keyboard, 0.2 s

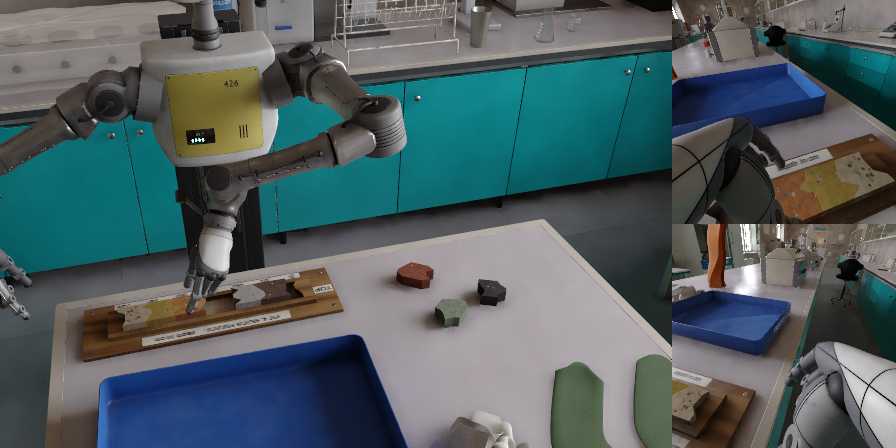R -589 827 984, 47 86 17, 27 5 -96, 56, tips 11 2 134, 16 100 136, 7 47 80, -11 44 71. L -299 888 1059, -46 88 -9, -28 -5 96, 42, tips 12 -10 134, 16 -89 135, 7 -48 70, -12 -46 62. Base. Camera 1799, 0 56 83, 100 0 0

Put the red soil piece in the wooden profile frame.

L> d36 r20 w10 i1 e3 l4 z13 thumb -1 6 0 index 0 -6 0 middle 0 0 4 ring 1 1 4
